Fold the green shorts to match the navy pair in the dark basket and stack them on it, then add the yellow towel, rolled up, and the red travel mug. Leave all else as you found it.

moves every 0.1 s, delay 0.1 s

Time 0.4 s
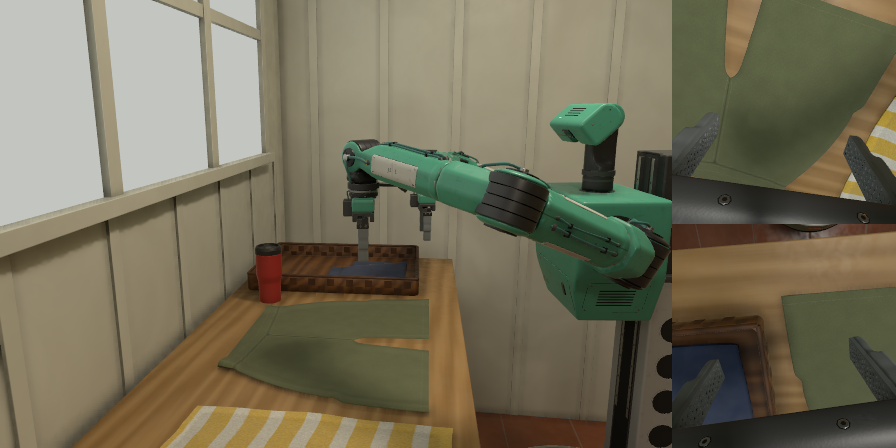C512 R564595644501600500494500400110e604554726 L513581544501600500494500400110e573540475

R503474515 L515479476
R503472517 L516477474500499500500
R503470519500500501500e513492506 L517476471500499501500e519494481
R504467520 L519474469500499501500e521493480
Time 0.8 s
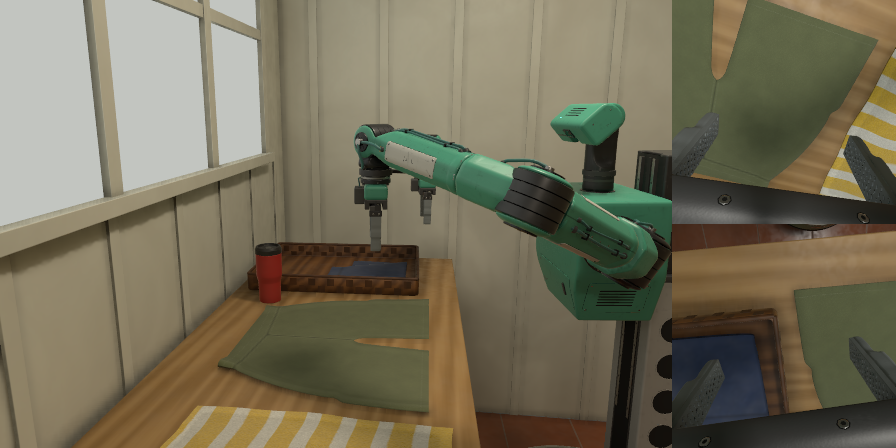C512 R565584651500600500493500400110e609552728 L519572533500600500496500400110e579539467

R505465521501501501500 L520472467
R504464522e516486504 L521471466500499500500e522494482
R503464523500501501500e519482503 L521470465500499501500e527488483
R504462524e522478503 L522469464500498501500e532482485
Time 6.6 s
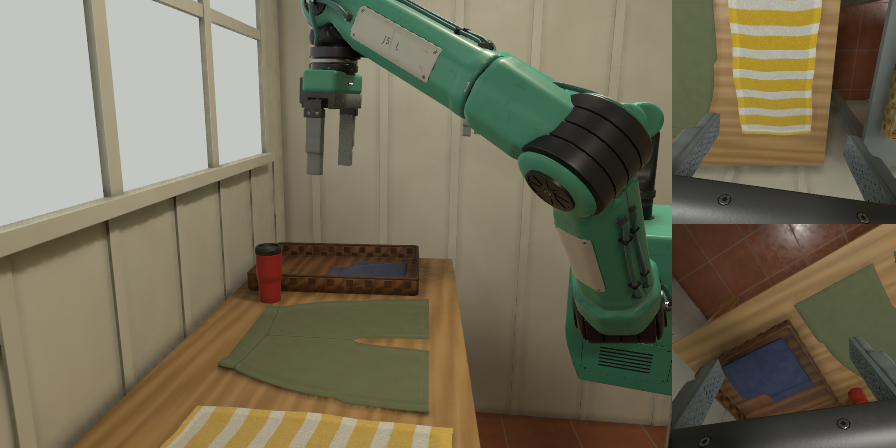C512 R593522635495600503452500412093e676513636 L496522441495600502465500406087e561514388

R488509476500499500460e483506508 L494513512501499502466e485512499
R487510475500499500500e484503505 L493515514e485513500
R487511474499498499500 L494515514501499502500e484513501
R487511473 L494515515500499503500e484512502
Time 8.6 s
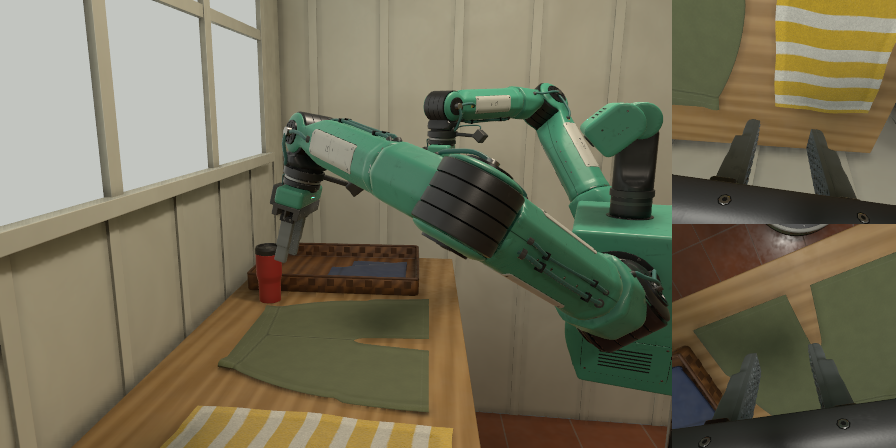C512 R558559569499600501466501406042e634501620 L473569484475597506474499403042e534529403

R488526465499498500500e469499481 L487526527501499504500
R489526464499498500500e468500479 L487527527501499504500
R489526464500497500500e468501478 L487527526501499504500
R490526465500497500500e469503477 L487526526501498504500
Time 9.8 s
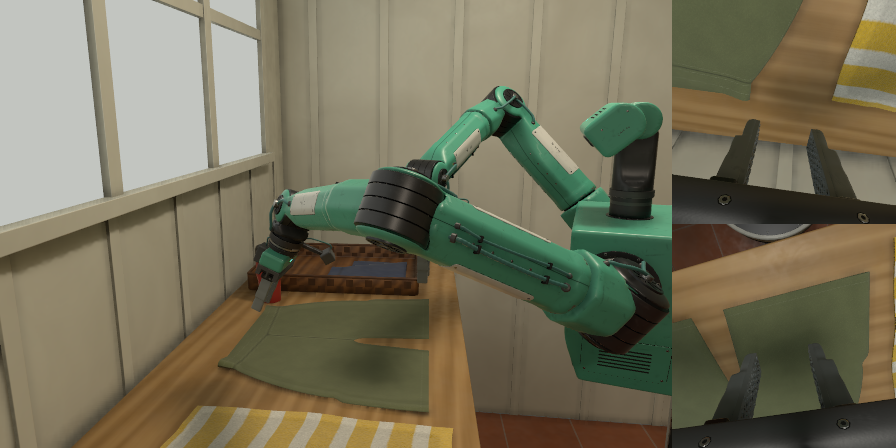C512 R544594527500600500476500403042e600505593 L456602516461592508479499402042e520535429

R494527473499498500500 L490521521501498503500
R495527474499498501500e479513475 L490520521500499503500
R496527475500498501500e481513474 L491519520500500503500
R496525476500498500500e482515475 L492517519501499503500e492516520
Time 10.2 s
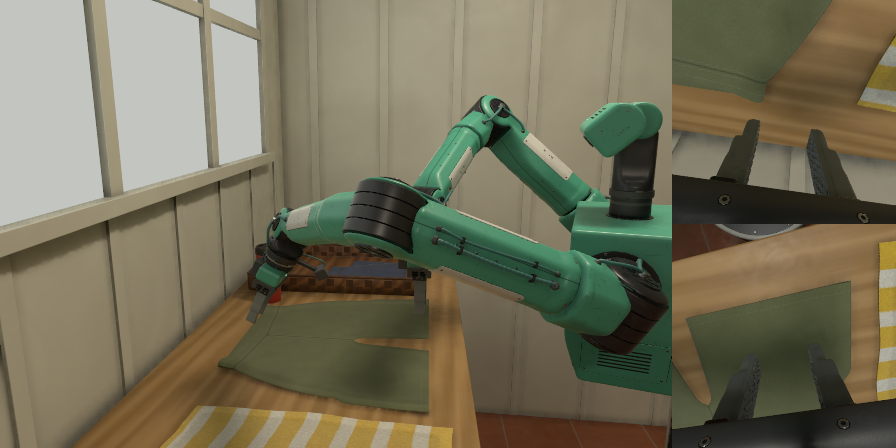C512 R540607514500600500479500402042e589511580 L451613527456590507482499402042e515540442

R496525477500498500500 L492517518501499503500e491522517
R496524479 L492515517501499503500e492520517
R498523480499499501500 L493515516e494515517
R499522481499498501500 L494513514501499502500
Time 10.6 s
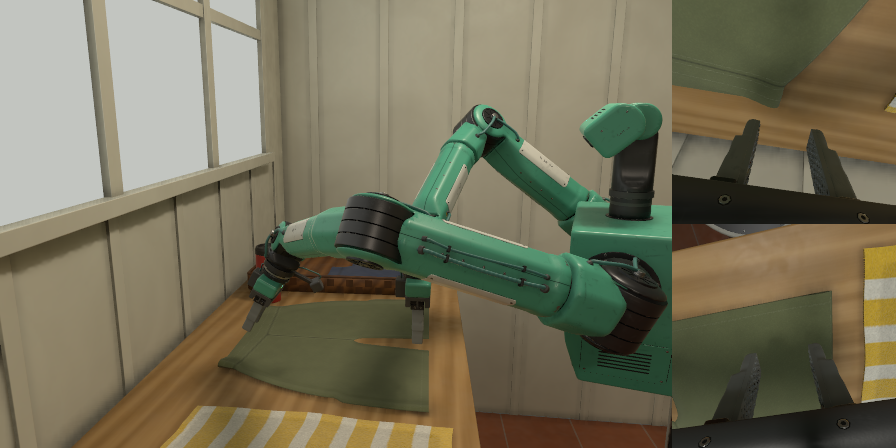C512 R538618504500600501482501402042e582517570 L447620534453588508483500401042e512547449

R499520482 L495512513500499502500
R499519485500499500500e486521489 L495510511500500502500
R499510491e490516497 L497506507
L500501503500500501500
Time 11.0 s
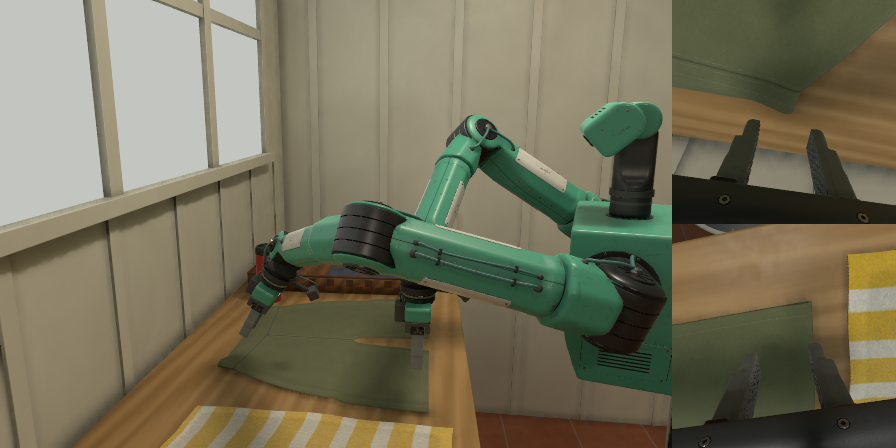C512 R537627497500600500484500401042e577524565 L445626539451587508484500401042e512551454

R501498500
hold
hold
hold
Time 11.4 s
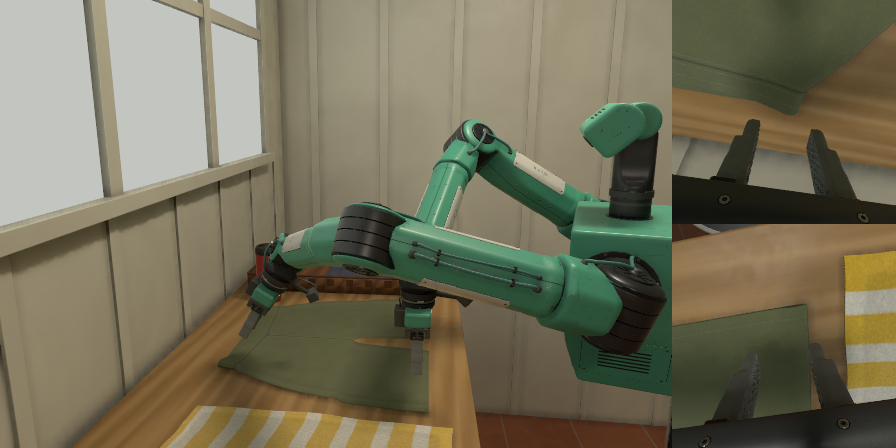C512 R537627496500600500484500401042e577524565 L445626539451587508484500401042e512550454

R500499502 L500499500
hold
R501499502
L501499501
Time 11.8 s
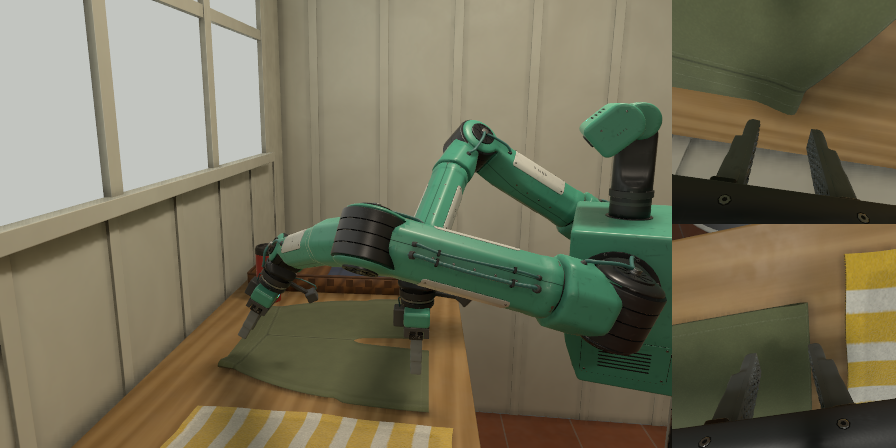C512 R536627497500600500484500401042e577524566 L445626539451587508484500401042e512551454

hold
hold
R501508500e492512503 L501507500
R500518500e486523507 L501517499
R500527500e482533510 L500526499
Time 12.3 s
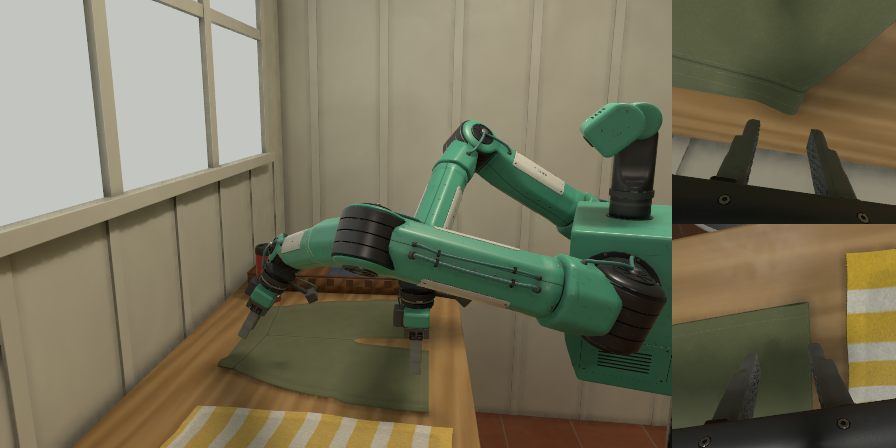C512 R536630497500600500484500401042e575528567 L444628539451587508484500401042e511552455

R499529500e484532507 L500528500
R500527500500499500500e486530506 L501525500
R501521500e488527505 L502520499
R502512500e493517505 L502511499
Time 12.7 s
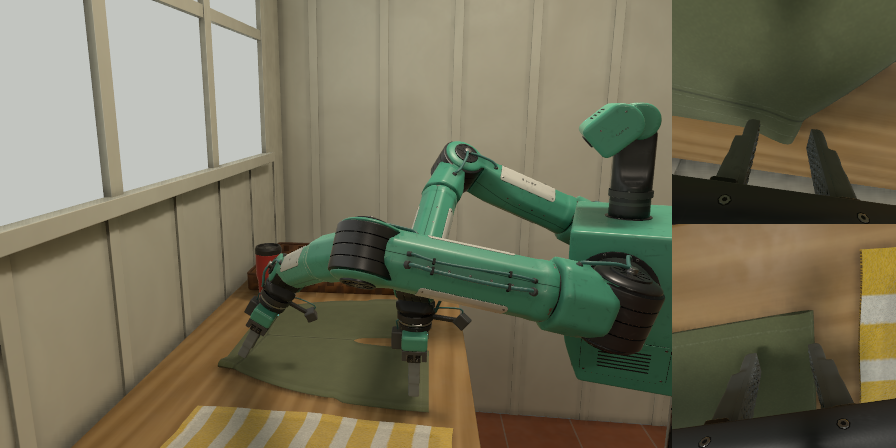C512 R536641497500600500484500401042e569540570 L444639539451587508484500401042e510558456

Re497508503 L501504500
R501499501
hold
hold
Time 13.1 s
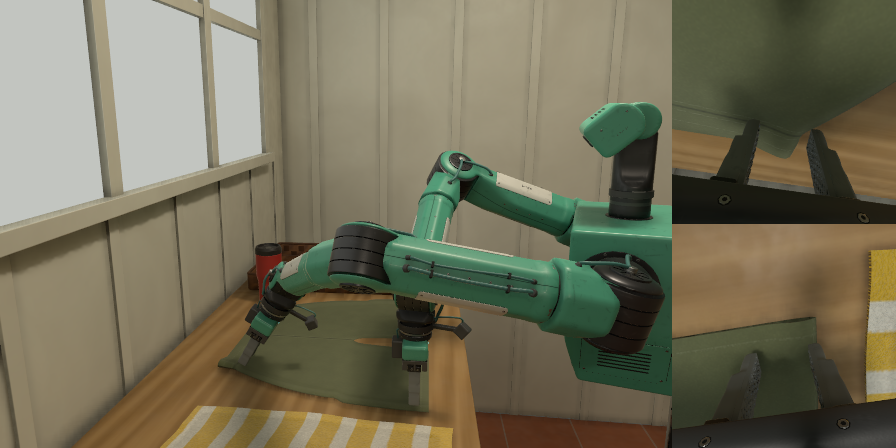C512 R536643497500600500485500401042e568542570 L444642539451587508484500401042e510558456

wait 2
L502500500
L502502500
L501503500
L501502501
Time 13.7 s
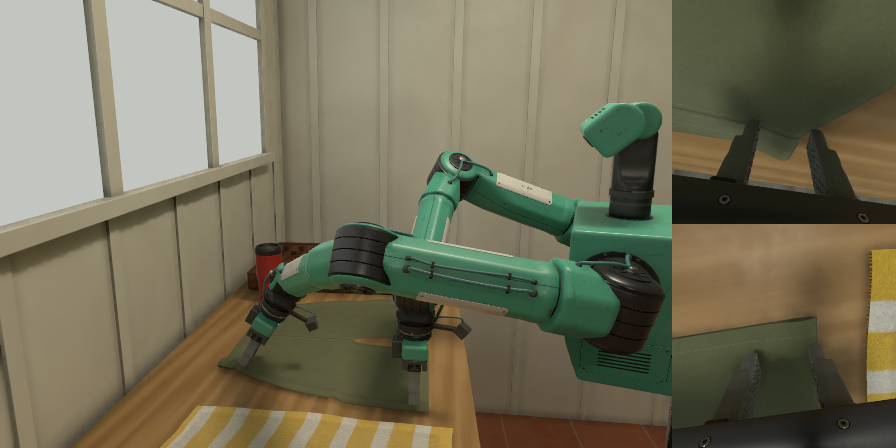C512 R536643497500600500485500401042e568541570 L444643539451587508484500401042e510559456

L501502501
hold
L501500500
hold
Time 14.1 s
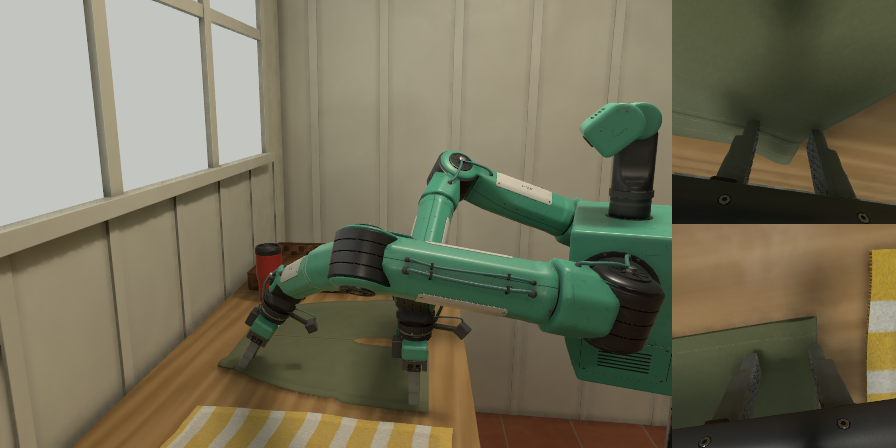C512 R536643497500600500485500401042e568541570 L444644539451587508484500401042e510559457

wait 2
R501500500
R501501500
R501502501
R501502501
R502502500
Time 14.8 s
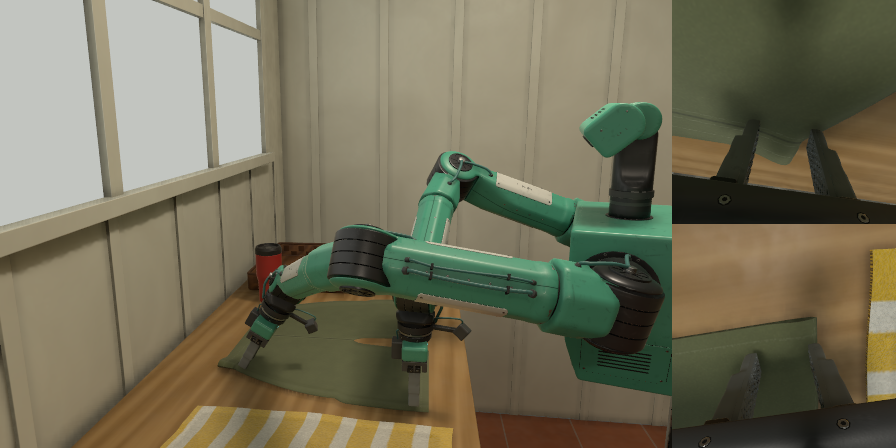C512 R536644497500600500485500401042e568542570 L444644539451587508484500401042e510560457

R502502500
hold
R501500500
hold
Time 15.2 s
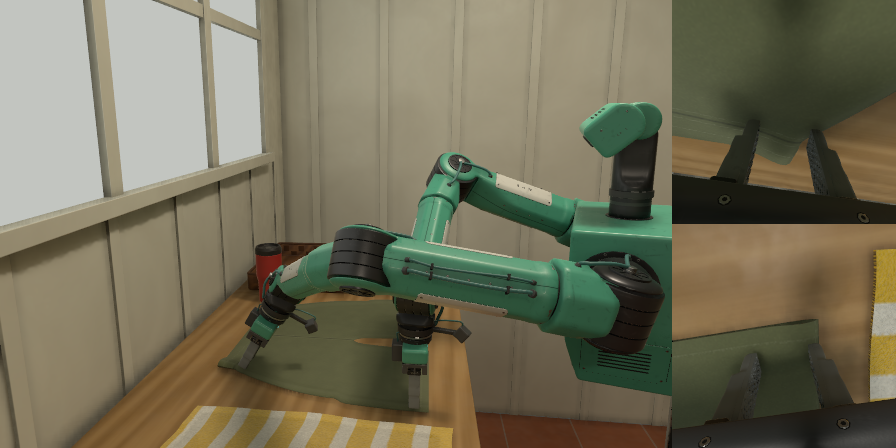C512 R536645497500600500485500401042e568543570 L444644539451587508484500401042e510560457

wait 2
L502499500
L502501500
L501502500
L501503501
R501499501 L501502501
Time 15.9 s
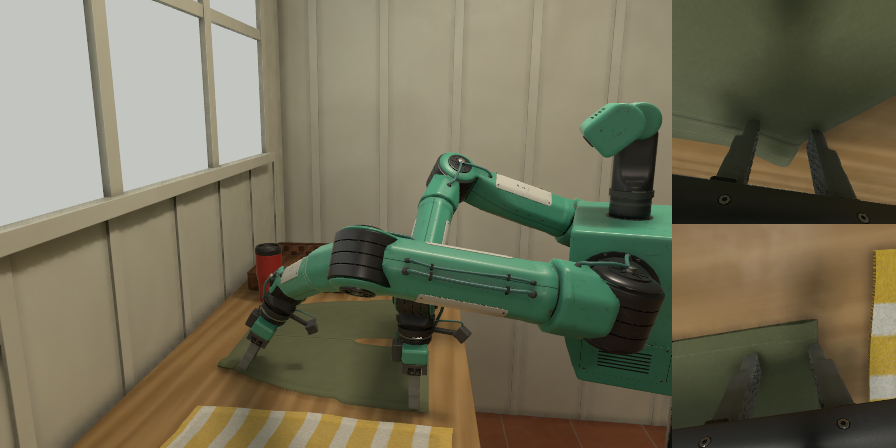C512 R536645497500600500485500401042e568543570 L444645539451587508484500401042e509560457

L502502500
L501502500
L501503500
L501503500
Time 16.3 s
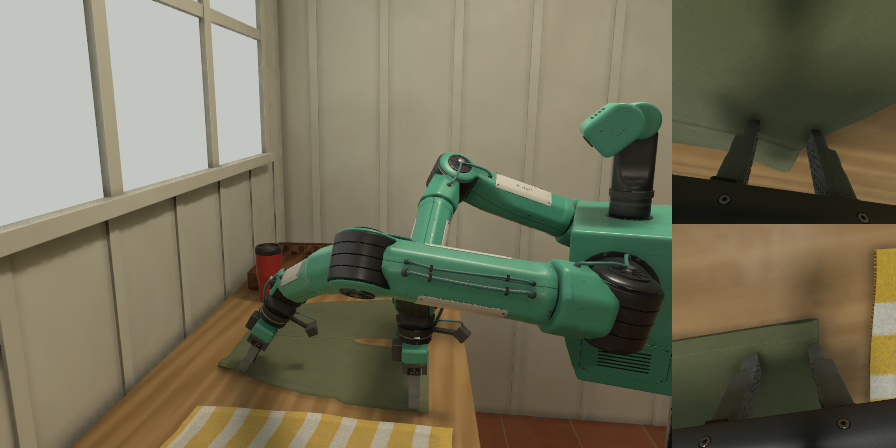C512 R536645497500600500485500401042e568543570 L444646539450586508484500401042e509561457

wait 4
L501502500
hold
hold
R501500500
R501501500
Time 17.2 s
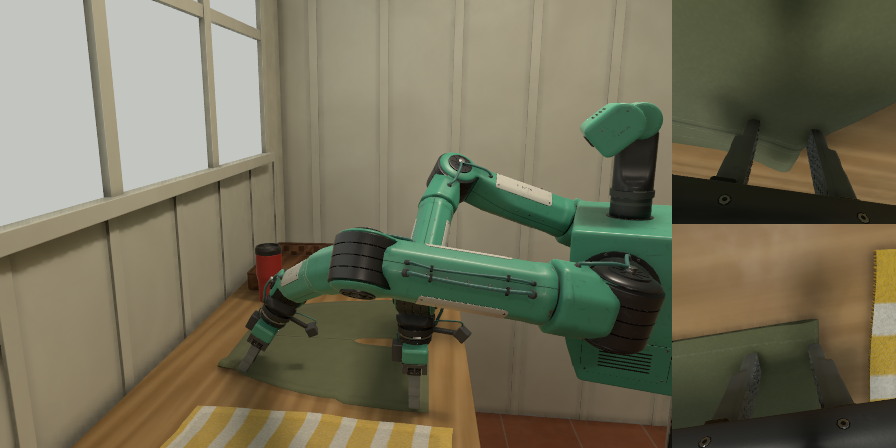C512 R536645497500600500485500401042e568543570 L444646539450586508484500401042e509561457

R501502501
R501502501
R501502501
R501502500
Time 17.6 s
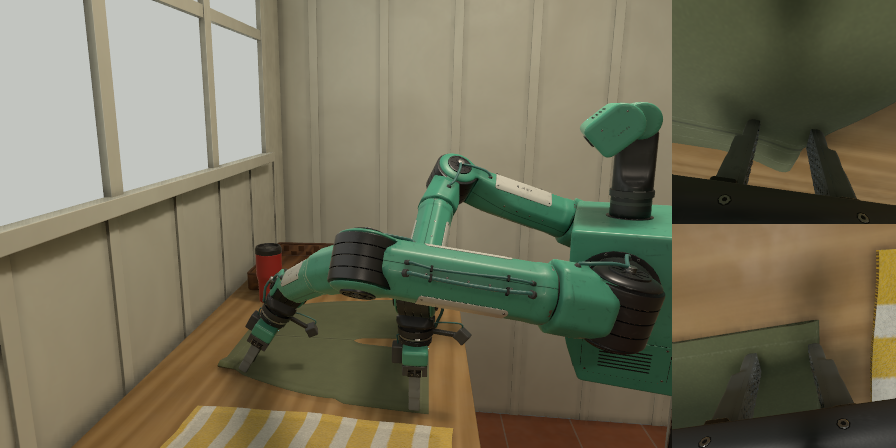C512 R536646497500600500485500401042e568543570 L444646539450586508484500401042e509561457

R501502500
R501502501
R500502501500500500497
R501502501500500500490
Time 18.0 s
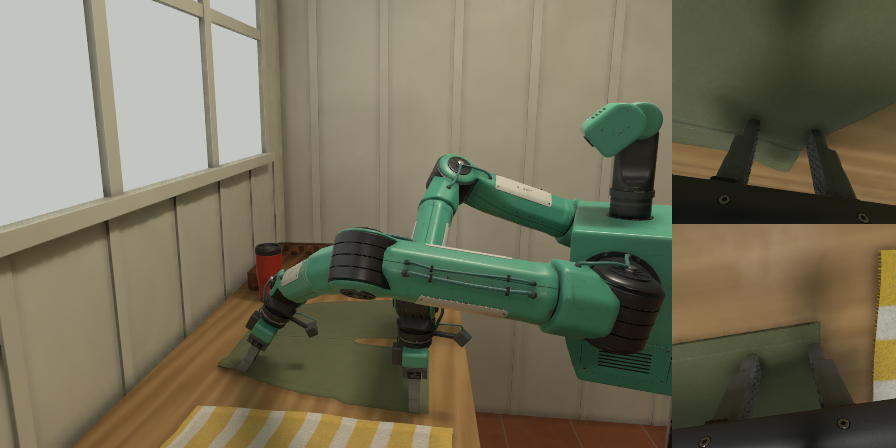C512 R536647497500600500485500401040e567544570 L444646539450586508484500401042e509561457

R501502500
R501502500500500500509
hold
hold
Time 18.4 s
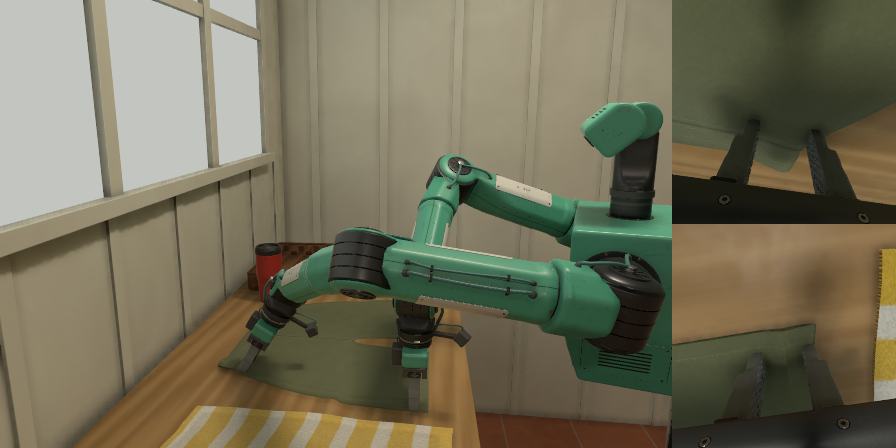C512 R536647497500600501485501401042e567544569 L444646539450586508484500401042e509561457

hold
hold
R501502501499500500490 L501503500500500500490
R501502501499500500490 L501503500500500500490
R501502500500500500490 L501503500500500499490
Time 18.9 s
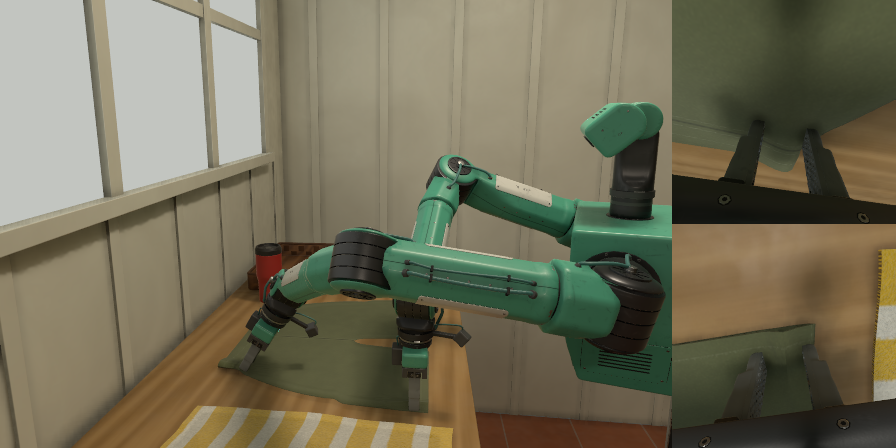C512 R536647497500600500485500401032e567544570 L444646539450586508484500401032e509561457

R501502500500500500490 L501503500500500499490
R501502500500500500490 L501503499500500500490
R501502501499500500490 L501503499500500500490
R501502501500500500493 L500503500500499500492
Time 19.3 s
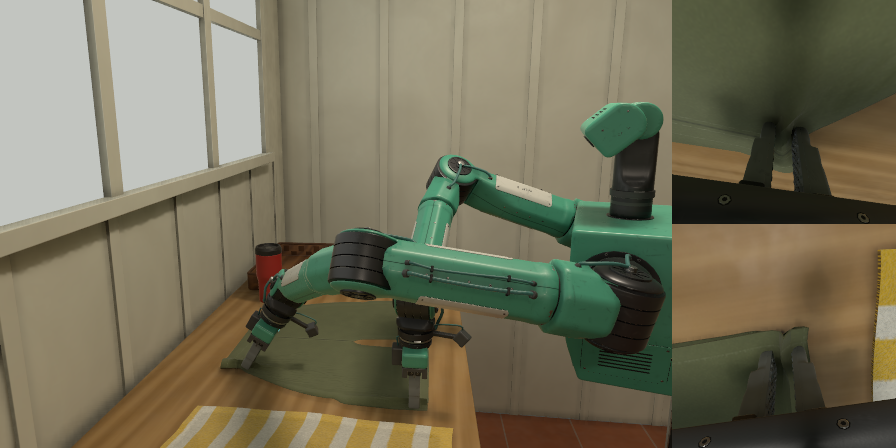C512 R536647497500600500485500401014e567544570 L444646539450586508484500401014e509561457

R501502501500500500493 L500502500500499500493
L501502500500500500495
L500503500
hold
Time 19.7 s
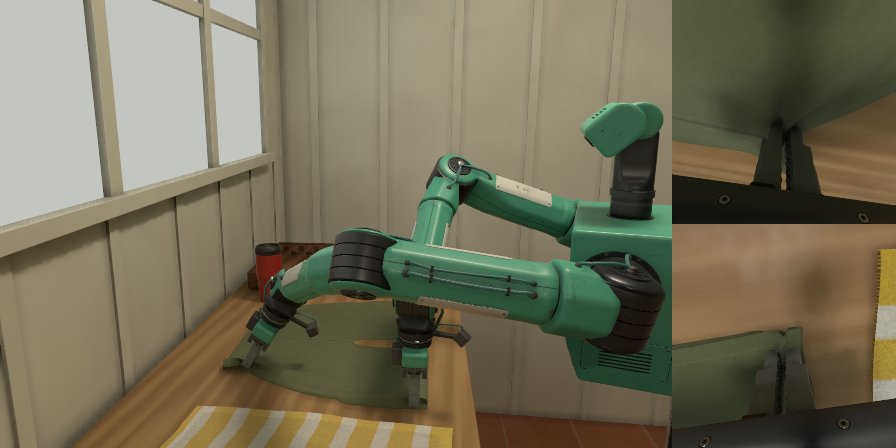C512 R536647497500600500485500401005e567544570 L444646539450586508484501401005e509561457

hold
L501502500
hold
L500503500
hold
R501501501
R501502501 L501502500
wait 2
L500503500
hold
L501502499
hold
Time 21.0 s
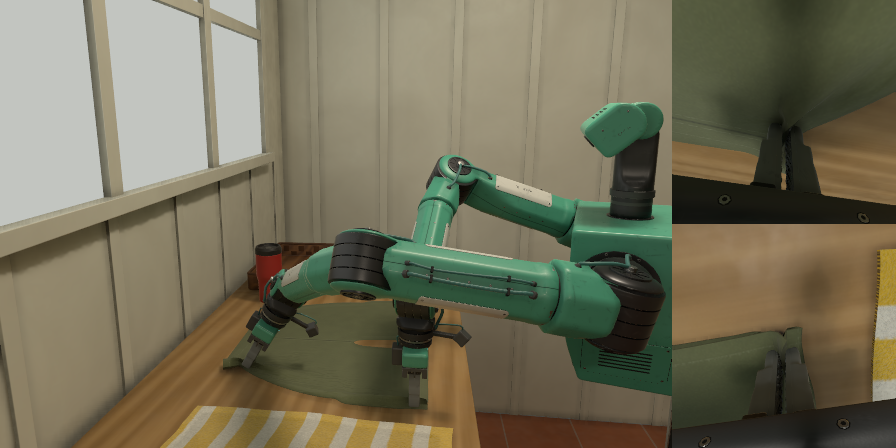C512 R536647497500600500485500401004e567544570 L444646539450586508484501401005e509561457

L500503500
hold
hold
L500502500
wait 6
L500503500
hold
hold
L501502500
hold
L500503500
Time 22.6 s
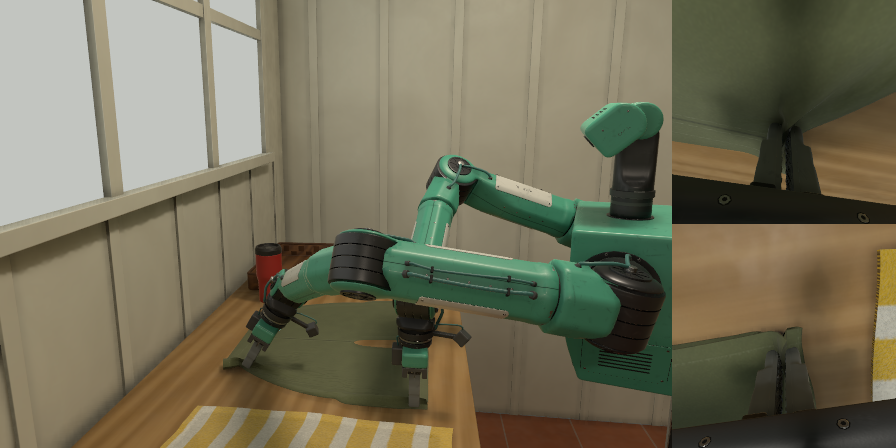C512 R536647497500600500485500401004e567544570 L444646539450586508484501401005e509561457

hold
hold
L500502500
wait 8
L500503500
hold
L501502500
hold
L500503500
hold
hold
L500502500
hold
hold
hold
hold
hold
hold
hold
R501494508 L501497503
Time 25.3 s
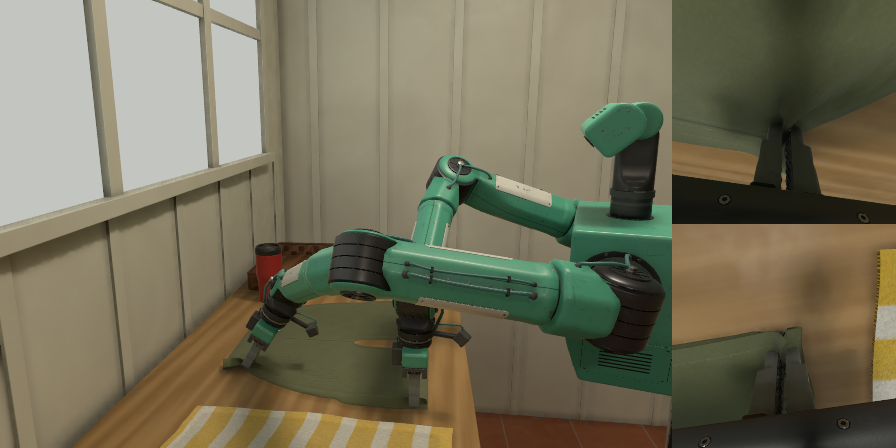C512 R536647497500600500485500401004e567544570 L444646539450586508484501401005e509562457

R501485514500501501500 L502491507499500499500
R502479518500501501495 L502486511499500500490
R504477518 L503482512
R505476518 L503483511
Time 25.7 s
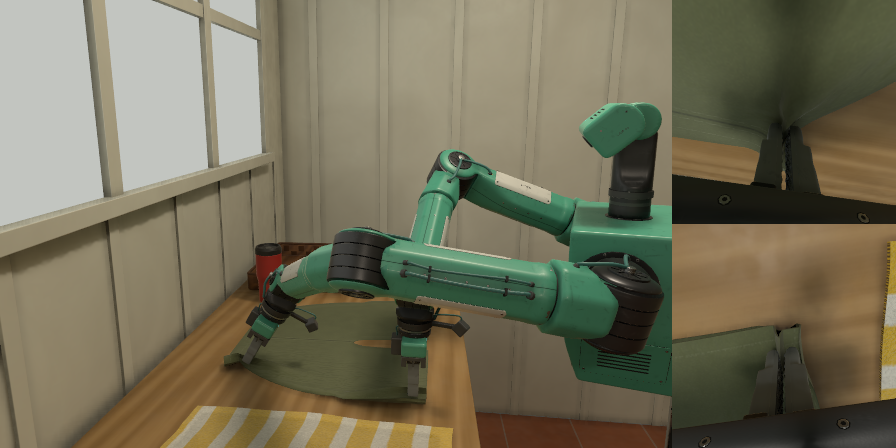C512 R536641502499600500484500401002e570539577 L444643542451587507484500401004e510560459

R504477518 L503484511
R503478519 L502485511
R504478520e510488520 L502485511
R505478521e511488520 L503486512
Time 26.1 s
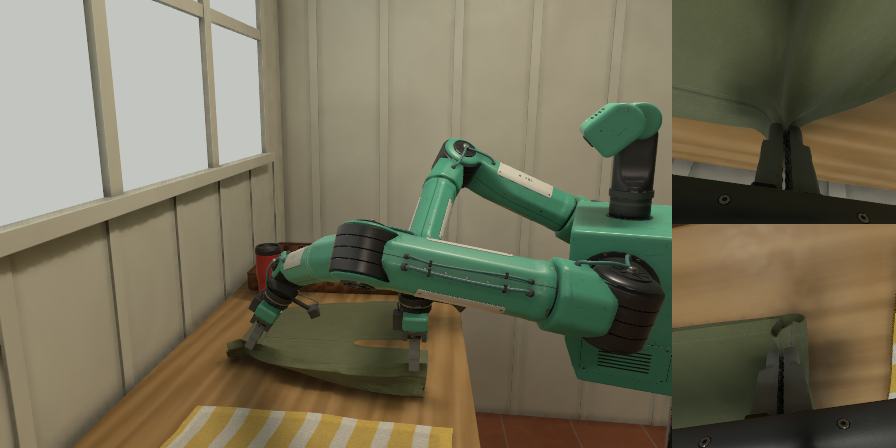C512 R537632510499600500484500401002e575533585 L445636546451587507484500401004e510558462

R505478521e512489521 L503487513
R504479522e512491522 L502487513
R504478522e513491522 L502487513
R504478522e514491522 L504486514
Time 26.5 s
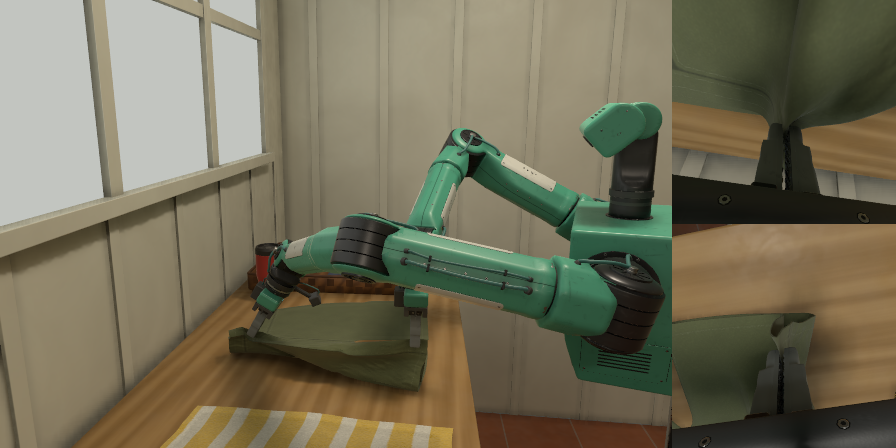C512 R539623519499600500484500401002e581527594 L446631552451587507484500401004e511556466

R505477523e515492522 L504486514
R505477524e515493523 L503486514
R504477525e516493523 L503486515
R505476525e517493522 L503485514
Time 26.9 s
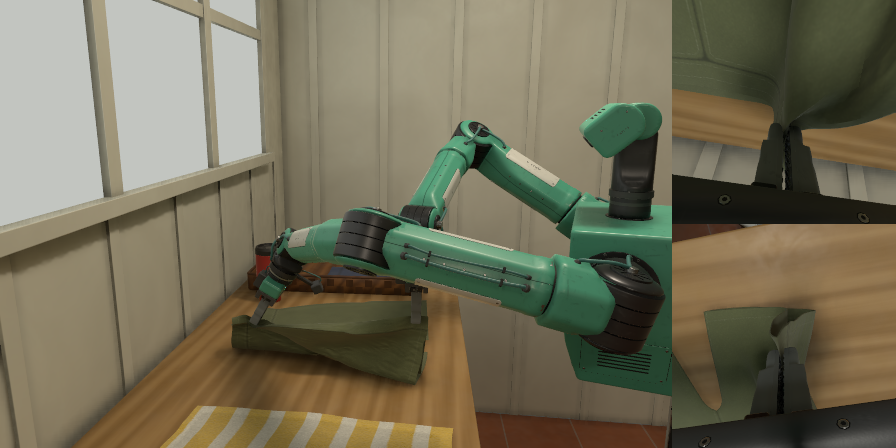C512 R541613529499600500484500401002e588523603 L447626557451587508484500401004e513555471

R505476525e518494522 L503486515
R505476525e518495522 L503485515
R505476526e518495521 L503485515
R505477526e518496520 L503486515
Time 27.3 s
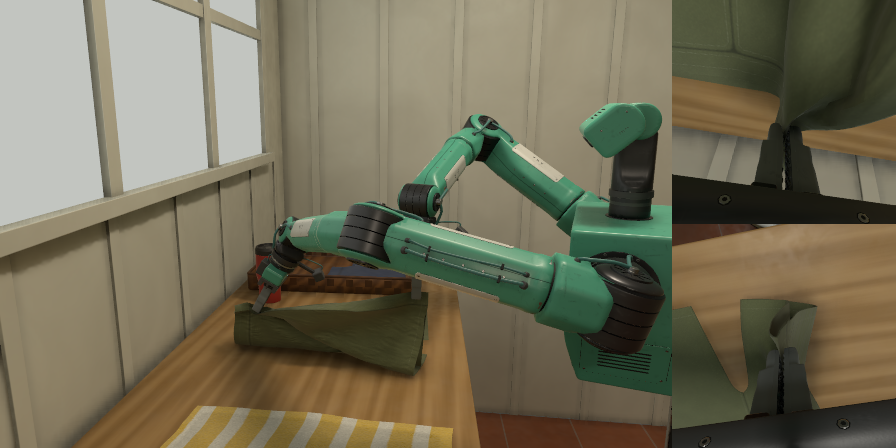C512 R542603539499600500484500401002e597520612 L448620564451587508484500401004e515553477

R505478526e518497519 L503487515
R505479526e518498519 L503487516
R505479527e518499519 L503487516
R505482527e518501518 L503489515
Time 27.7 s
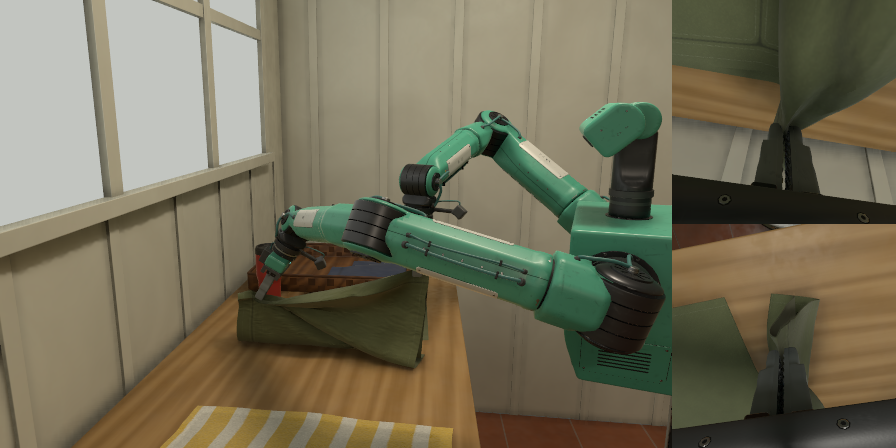C512 R544594551499600500484500401002e606518620 L449615571451587508484500401004e517553484

R505485527e517502517 L503491515
R504489526e515503517 L503494515
R504493524e513504515 L503496515
R503497515 L502498509
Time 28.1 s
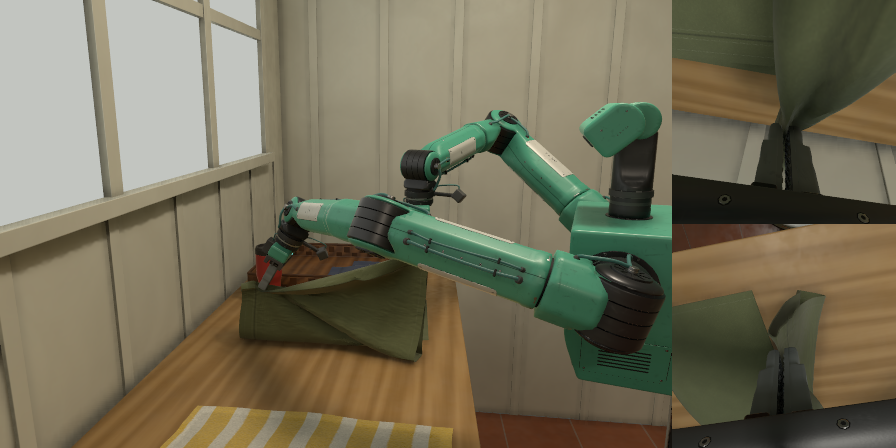C512 R546589562500600500484500401002e613519627 L450612577451587507484500401004e520554491

R502498505
hold
hold
hold
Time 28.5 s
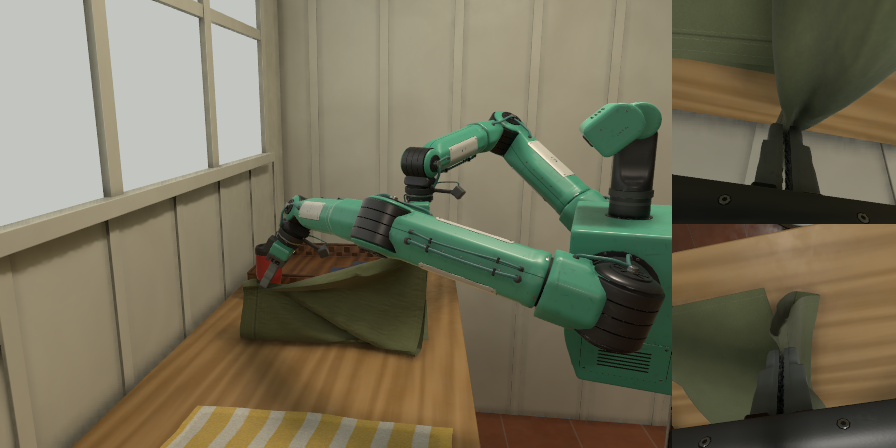C512 R547588565500600500484500401002e614519628 L450612579451587508484500401004e520554491

hold
hold
hold
R501499498
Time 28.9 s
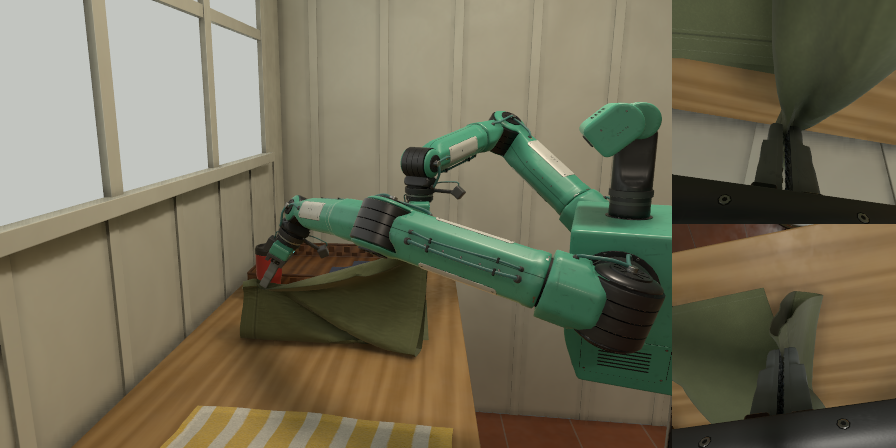C512 R547588565500600500484500401002e614519628 L450612579451587508484500401004e520554491

hold
hold
hold
hold
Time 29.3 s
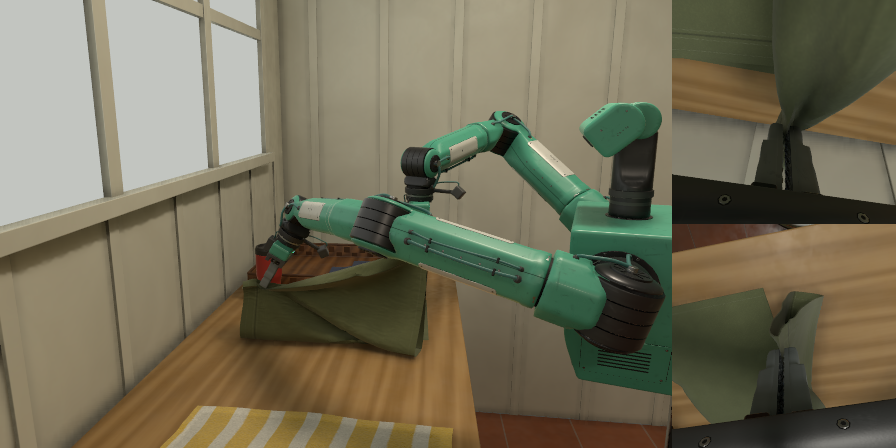C512 R547588565500600500484500401002e614519628 L450612579451587508484500401004e520554491

hold
hold
hold
hold
